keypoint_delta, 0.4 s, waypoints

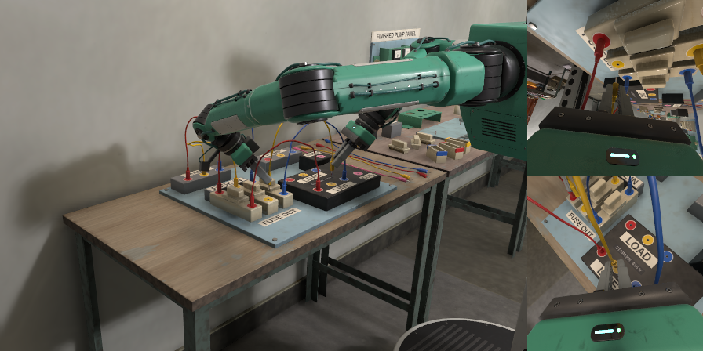R 212 448 1349, -61 78 -12, -19 0 98, 11. L 13 458 1238, 66 74 15, -22 0 98, 11. Base. Camera 558, 1 34 94, 100 -2 0

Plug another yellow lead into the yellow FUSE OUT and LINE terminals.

R500524500498500511502500489 L501523501500502487496502509 B500500500
